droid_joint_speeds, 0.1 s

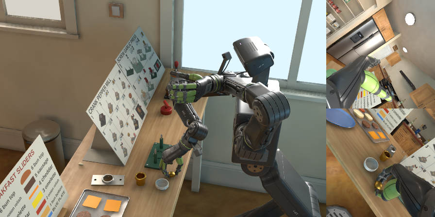R joints 82 -2 -96 114 43 -93 98, 336 131 18, 0 0 -100, 95 31 0, 22, tips 15 27 124, 24 64 126, 7 64 126, -10 40 66, -21 39 59. L joints 9 147 53 140 -108 109 16, 321 254 536, 98 12 17, 13 -99 -9, 96, tips 15 12 123, 21 -106 124, 4 -106 125, -13 -107 122, -28 -104 102. Torso joints 397. Base. Camera 156 1522 1291, 13 -82 -56, -99 -16 1

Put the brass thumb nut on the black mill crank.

[0.00, 0.00, 0.00, 0.00, 0.00, 0.00, 0.00, 0.94, 0.000, 0.000, 0.000, 0.000, 0.000, 0.000, 0.000, 0.000, 0.000, 0.000, 0.000, 0.000, 0.010, -0.010, -0.010, 0.00, 0.00, 0.00, 0.00, 0.00, 0.00, 0.00, 0.00, 0.000, 0.000, 0.000, 0.000, 0.000, 0.000, 0.000, 0.000, 0.000, 0.000, 0.000, 0.000, 0.000, 0.000, 0.000, 0.000, 0.000, 0.000, 0.00]
